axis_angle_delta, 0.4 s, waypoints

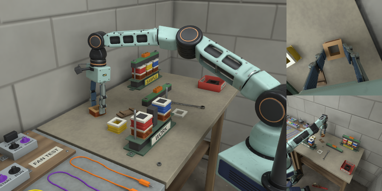R 626 315 34, -1 9 -100, 99 13 1, 56. Base. Camera -319 717 530, 76 -51 -40, -56 -83 0

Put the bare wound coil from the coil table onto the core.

position: -0.8 -0.2 2.7; gripper: 5.0
base: 0.0 0.0 0.0
